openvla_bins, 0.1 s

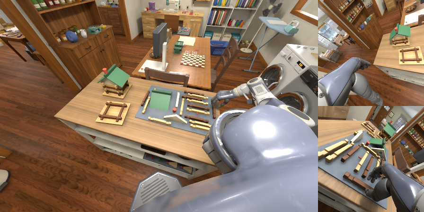R 410 -5 752, -7 61 79, -96 -25 11, 23, tips 15 28 124, 24 66 125, 6 66 125, -10 40 66, -21 39 59. L -474 11 271, 0 63 78, 47 69 -55, 96, tips 15 12 123, 21 -106 124, 4 -106 125, -13 -107 122, -28 -104 102. Base. Head -28 51. Camera 646, 0 -62 -78

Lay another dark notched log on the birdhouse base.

128 128 128 128 128 128 61 128 128 128 128 128 128 128 128 128 128 128 128 128 128 128 128 128 128 128 128 128 255 128 128 128 128 128 128 128 128 128 128 128 128 128 128 128 128 128 128 128 128
